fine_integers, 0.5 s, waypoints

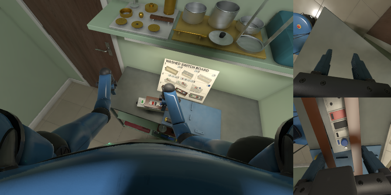R 470 -128 938, 0 0 -100, 98 -19 0, 92. L 585 288 942, 0 0 -100, 99 15 0, 50. Base. Camera 95 1 1752, 47 1 -88, 2 -100 0
46963,-12823,93808,-24267,-19929,58,9154,58522,28772,94216,-20522,-23769,-14,5006,0,0,0

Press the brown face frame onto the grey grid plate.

49019,-6307,93507,-23852,-20440,83,8100,58524,28793,94199,-20527,-23773,-3,5006,-3,16,1
